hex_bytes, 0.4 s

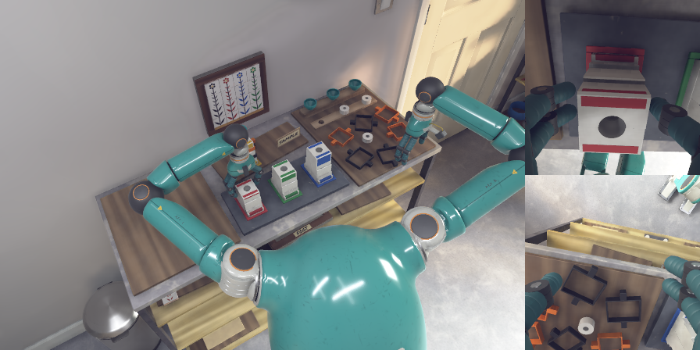R 398 943 855, 0 100 0, -73 0 -68, 95, tips 0 -57 146, 12 55 147, -12 55 147. L -140 1019 799, 0 100 0, 89 0 46, 67, tips 0 43 145, 12 -42 147, -12 -42 147. Base. Camera 1117, -6 77 64, 100 8 0

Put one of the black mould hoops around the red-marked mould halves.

3D786EA4C8008008003D480080080080080080080080080080080078080080080070280080080080080E801800800800800800800
